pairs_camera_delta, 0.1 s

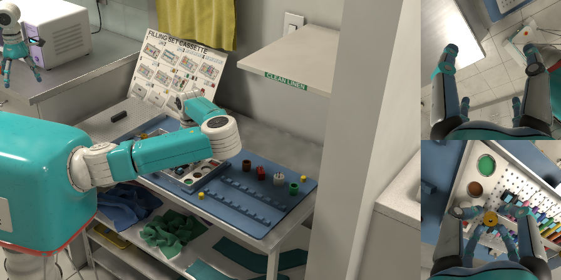R -65 58 1706, 0 84 55, -59 -44 68, 40, tips 0 -27 123, 27 0 123, 0 27 123, -27 0 123. L -650 -221 1767, 0 84 55, 94 19 -29, 126, tips 0 73 123, 73 0 123, 0 -73 123, -73 0 123. Base. Camera 1789, 0 -84 -55

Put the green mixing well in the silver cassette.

R: position x=+0 y=-6 z=-4 grip=+1 thumb thumb_x=+0 thumb_y=+0 thumb_z=+0 index index_x=+0 index_y=+0 index_z=+0 middle middle_x=+0 middle_y=+1 middle_z=+0 ring ring_x=+0 ring_y=+0 ring_z=+0
